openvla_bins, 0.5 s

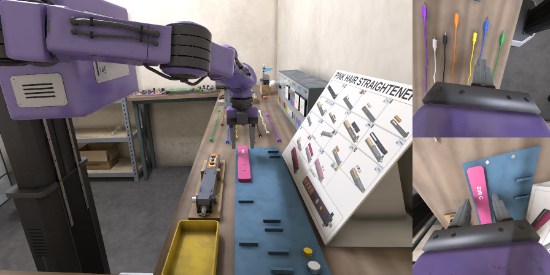R 119 21 861, 7 95 32, 99 -3 -13, 48. L 89 -131 1088, 3 100 -2, -99 3 12, 0. Base. Camera 348, -7 -95 -32

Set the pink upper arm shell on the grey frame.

129 148 133 128 128 128 131 128 128 128 128 128 128 0 128 128 128
